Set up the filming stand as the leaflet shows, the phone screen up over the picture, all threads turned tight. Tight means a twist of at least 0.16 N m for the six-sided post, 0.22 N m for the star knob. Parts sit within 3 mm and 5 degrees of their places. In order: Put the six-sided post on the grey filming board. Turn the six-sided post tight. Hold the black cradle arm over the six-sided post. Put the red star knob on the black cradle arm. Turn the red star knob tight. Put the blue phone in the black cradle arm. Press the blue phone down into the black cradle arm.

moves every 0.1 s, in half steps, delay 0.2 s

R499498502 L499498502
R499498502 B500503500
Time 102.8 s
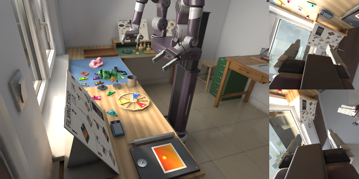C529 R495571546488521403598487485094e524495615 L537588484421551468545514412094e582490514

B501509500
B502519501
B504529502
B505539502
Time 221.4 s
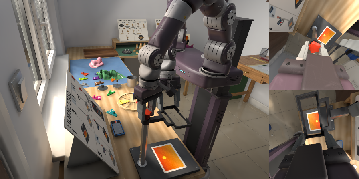C529 R541606404510594467405500470068e550504472 L516601381501600500578499562038e554494411

L501498504499512502500
L501498504499514502500
L501498504499514502500
L501498504499512502500
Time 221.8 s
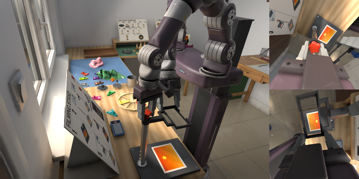C529 R541606404510594467405500470068e550504472 L516601381501600500583499556038e554494411

L501498504499512502500
L501498504499512502500
L501498504499512502500
L501498504499514502500
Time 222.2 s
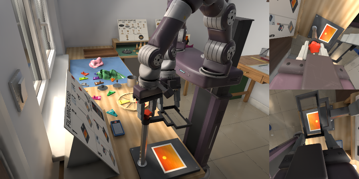C529 R541606404510594467405500470068e550504472 L516601381501600500587499549038e554494411

L501498504499514502500
L501498504499512502500
L501498504499512502500
L501498504499514502500
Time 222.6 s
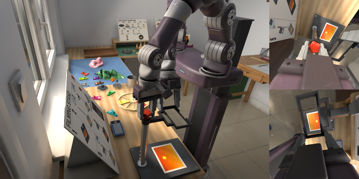C529 R541606404510594467405500470068e550504472 L516601381501600500591499542038e554494411

L501498504499514502500
L501498504499512504500
L501498504499512504500
L501498504499514502500
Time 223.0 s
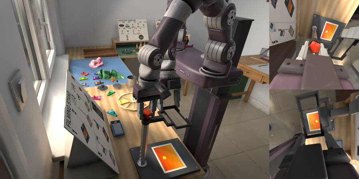C529 R541606404510594467405500470068e550504472 L516601381501600500594499535038e555494411

L501498504499514502500
L501498504499514502500
L501498504499514502500
L501498504499512502500
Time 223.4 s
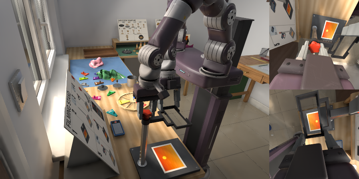C529 R541606404510594467405500470068e550504472 L516601381501600500596499526038e555494411

L501498504499512502500
L501498504499514502500
L501498504499514502500
L501498504499514502500
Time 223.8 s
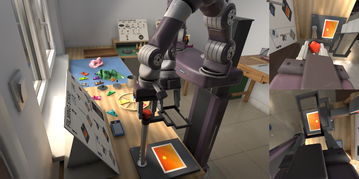C529 R541606404510594467405500470068e550504472 L516601381501600500598499519038e554494411

L501498504499514502500
L501498504499514502500
L501498504499514502500
L501498504499514502500
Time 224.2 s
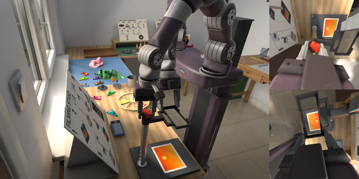C529 R541606404510594467405500470068e550504472 L516601381501600500599499511038e554494411

L501498502500496500500
hold
hold
hold
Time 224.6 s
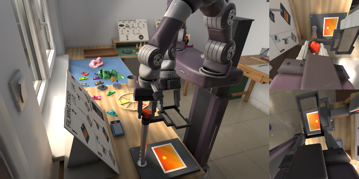C529 R541606404510594467405500469068e550504472 L516601381501600500600499509038e554494411

hold
L501498502500502500500
L501498502500506500500
L501498502500508500500
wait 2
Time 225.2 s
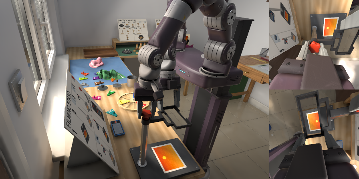C529 R541606404510594467405500469068e550504472 L516601381501600500600499508038e554494411

R501498502500500500512 L501498502500502500518
hold
hold
hold
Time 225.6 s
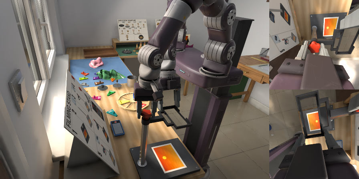C529 R542605405510594467405500469080e550504472 L516601381501600500600499507056e554494411

L501496502
R501494504 L501492502
R500488506 L501486502
R499476512 L501476502
R492468519 L501464502498500501500
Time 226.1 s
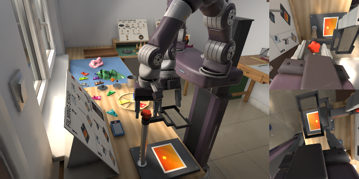C529 R541605405510594467405500469080e550504472 L516601381501600500600499506056e555494411

R475472534 L504446495493498508500
R457486548498500499492 L505430483490494514500
R436516560 L506422466486490521500
R420544566499500502500 L507420454480488525500
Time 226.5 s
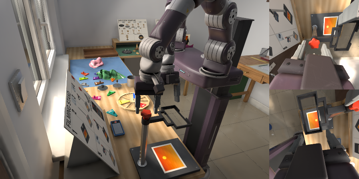C529 R539600408510594467405500469080e549499476 L516594380499600498600501507056e558490413

R412566566499500504500 L510424447478488525500
R412574564498502506500 L511432449481488523500
R416578559498502508500 L509450461485490516500
R421580556498502508500 L507468477489494509500
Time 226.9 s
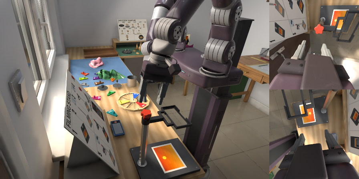C529 R521610422510593466405498469072e536504481 L518576370481597483597522514056e572480419

R421584554500502508500 L503484490494498505500
R421590554
R423596550
R426598545501500502500
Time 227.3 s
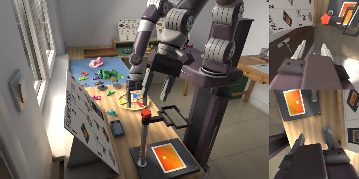C529 R503627433505593465405494470072e524518483 L518571365475594476594529516056e575479420

R437598536502500501500
R453590524
R472568509500500500500
R489542501
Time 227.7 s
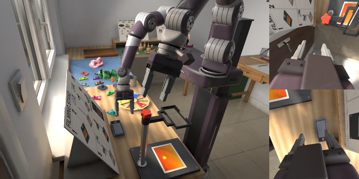C529 R489648441506594466405495470072e513537486 L518571365475594476594529516056e575479420

R497522497
R501510498
hold
hold
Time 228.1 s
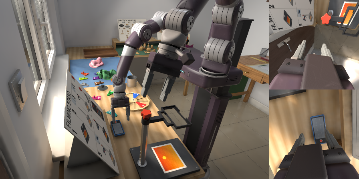C529 R486656441506594466405496470072e512544485 L518571365475594476594529516056e575479420

hold
R496502499 Le503512503
R488508497
R483518493
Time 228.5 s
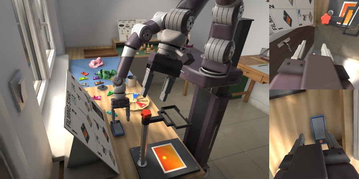C529 R486657441506594466405495470072e512545485 L518571365475594476594529516056e575480421

R481524488499500502500
R491532489
R499532489
R502524492
